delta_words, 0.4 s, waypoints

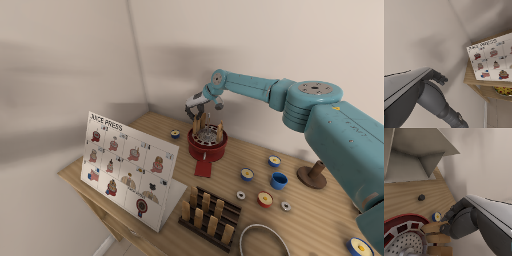R 14 385 590, 4 97 23, -97 -1 24, 4, tips 15 37 124, 21 55 125, 4 56 125. L -493 162 137, 0 100 0, 34 0 -94, 96, tips 15 12 123, 21 -106 124, 4 -106 125. Base. Head -20 37. Camera 1430, 0 60 80, 100 0 0

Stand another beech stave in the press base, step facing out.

R down 11 tipaway 0 close 4t501509497i499494497m500498498 L right 0 B500500500 E500500
